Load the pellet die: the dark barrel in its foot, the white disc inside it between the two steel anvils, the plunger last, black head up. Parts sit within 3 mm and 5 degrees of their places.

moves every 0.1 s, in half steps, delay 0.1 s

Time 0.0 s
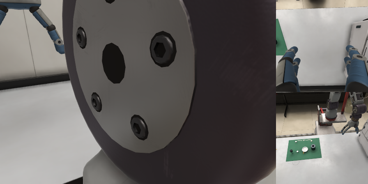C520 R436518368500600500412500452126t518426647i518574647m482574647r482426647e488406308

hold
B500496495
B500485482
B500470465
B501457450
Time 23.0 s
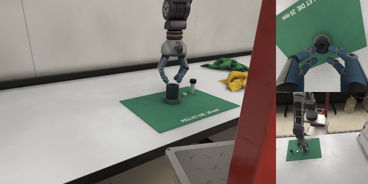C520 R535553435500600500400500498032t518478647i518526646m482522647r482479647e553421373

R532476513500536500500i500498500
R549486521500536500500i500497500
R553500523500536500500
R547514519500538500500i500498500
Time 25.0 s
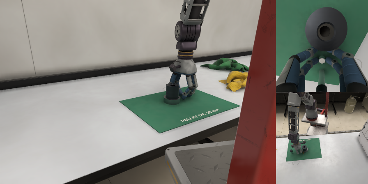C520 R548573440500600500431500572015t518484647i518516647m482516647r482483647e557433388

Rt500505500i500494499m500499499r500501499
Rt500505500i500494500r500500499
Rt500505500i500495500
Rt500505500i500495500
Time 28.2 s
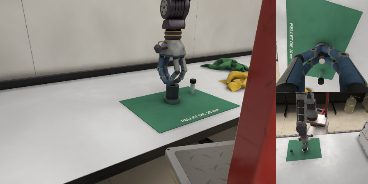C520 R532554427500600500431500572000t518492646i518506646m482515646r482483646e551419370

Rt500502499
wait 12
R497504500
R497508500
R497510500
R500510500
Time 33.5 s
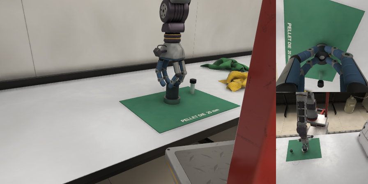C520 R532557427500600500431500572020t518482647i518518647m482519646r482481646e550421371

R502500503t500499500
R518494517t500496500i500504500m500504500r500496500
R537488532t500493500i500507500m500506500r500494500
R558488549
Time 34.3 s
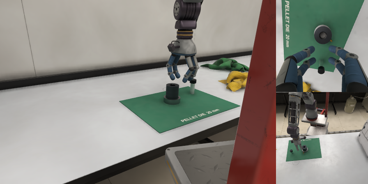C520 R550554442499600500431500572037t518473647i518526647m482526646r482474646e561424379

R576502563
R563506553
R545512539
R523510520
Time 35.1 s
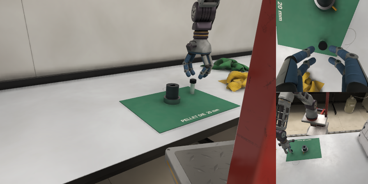C520 R566556456500600500431500572037t518473647i518526647m482526646r482474646e568430386

R493524500t500502500i500497500m500499500r500501500
R493530500t500505500i500494500m500495500r500505500
R497526500t500505500
R500518500t500505500i500494500m500495500
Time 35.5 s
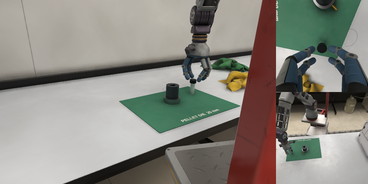C520 R565561456500600500431500572031t518477647i518523647m482524646r482476646e567433389

Rt500505500i500494500m500495500r500504500
Rt500505500i500499499m500495500r500504500
Rt500500499i500499499m500495500r500504500
Rt500499499m500495500r500504500
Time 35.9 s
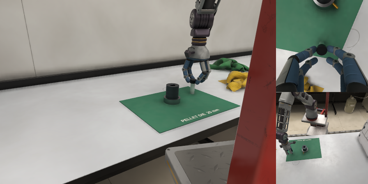C520 R565562456500600500431500572025t518480647i518521647m482518646r482481646e567433389

Rm500495500r500504500
Ri500499500m500495500r500504500
Rm500495500r500504500
Rm500495500r500504500
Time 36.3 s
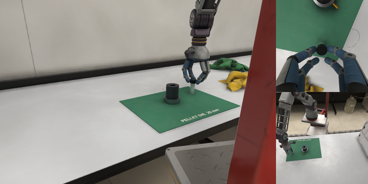C520 R565562456500600500431500572027t518479646i518521647m482513647r482485646e567433389

Rm500495500r500504500
Rm500495500r500505500
Rm500495500r500505500
Rr500505500
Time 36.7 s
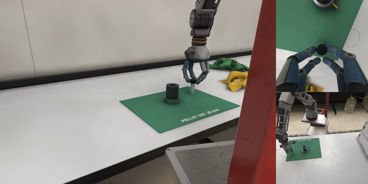C520 R565562456500600500431500572027t518479646i518521647m482507647r482490646e567433389

Rr500505500
Rt500502499i500495498m500496498r500504498
Rt500507498i500488496m500489495r500509495
R499496498t500511497i500483494m500483491r500515492
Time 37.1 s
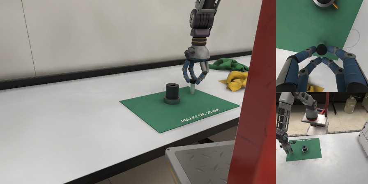C520 R565562456500600500431500572024t518479646i518519646m482505647r482493646e567433389

R494474495t500511496i500484494r500515492
R483448488t500511496i500484494m500484491r500515492
R465432471t500511496
R448430454
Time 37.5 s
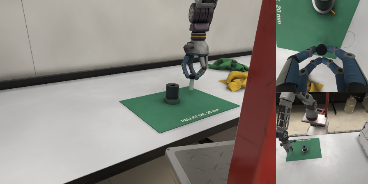C520 R561554453500600500431500572022t518480646i518519646m482504646r482493646e565428383

R435436444m500484492
R431446439
R429458436
R430470438
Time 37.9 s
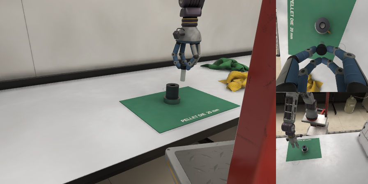C520 R546542440500600500431500572022t518480646i518519646m482504646r482493646e559418370

R448496454
R468516474
R486518488
hold
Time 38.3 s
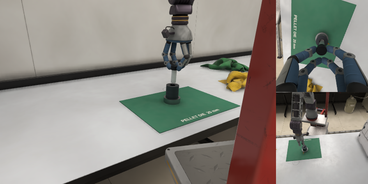C520 R538543433500600500431500572022t518480646i518519646m482504646r482493646e556416366

R500500500
hold
hold
R501504502
R501508502
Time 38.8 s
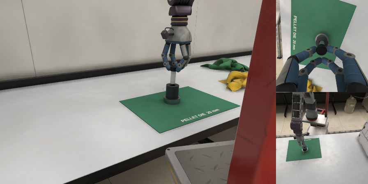C520 R538543433500600500431500572022t518480646i518519646m482504646r482493646e556417367

R501510502
R500508500
R500510500
R500510500
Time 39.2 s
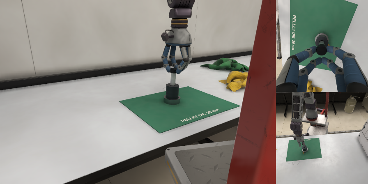C520 R539546433500600500431500572022t518480646i518519646m482504646r482493646e555418368

R500510500
R500508500
R500510500
R500510500
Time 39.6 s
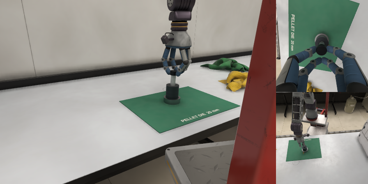C520 R539548434500600500431500572022t518480646i518519646m482504646r482493646e555418370

hold
hold
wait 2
Rt500509497i500488496m500488494r500512495
Rt500503499i500496499m500496498r500504498
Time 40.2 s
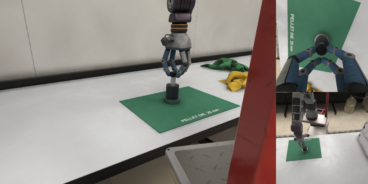C520 R539549434500600500431500572022t518480646i518519646m482504646r482493646e555419370

Rt500499500i500501500m500501500r500499500
hold
Rt500499500r500499500
R500498500r500501500
R500480500t500498500i500501500m500501500r500499500
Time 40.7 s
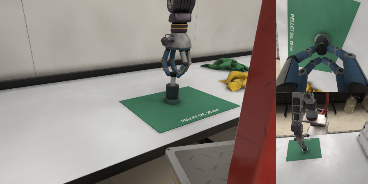C520 R539549434500600500431500572026t518478646i518521646m482506646r482491646e555419370

R499458498t500494500i500505500m500506500r500494500
R496436495t500490500i500510500m500513500r500486500
R491424492t500489500i500512500m500520500r500480500
R485420484t500489500i500512500m500523500r500481500
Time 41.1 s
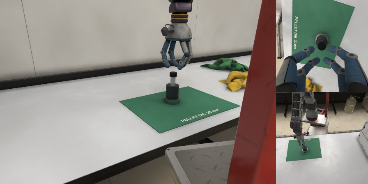C520 R538536433500600500431500572044t518469646i518529647m482517646r482480646e557414362

R479426479t500489500i500512500m500520500r500483500
R480440480t500488500i500512500m500517500r500486500
R484458485t500488500i500512500m500514500r500487500
R491480492t500493500i500507500
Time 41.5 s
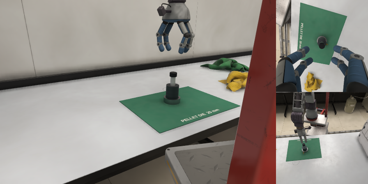C520 R534523429500600500431500572072t518455646i518542647m482539647r482461646e557410353

Rt500498500i500503500
R499500498t500501500i500499500
Rt500502500
R500500500t500503500
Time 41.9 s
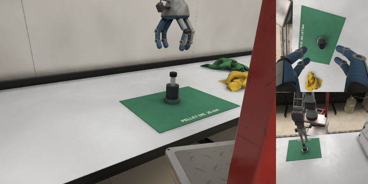C520 R533523428500600500431500572076t518453646i518545647m482544647r482456646e557409353

Rt500503500
hold
hold
hold
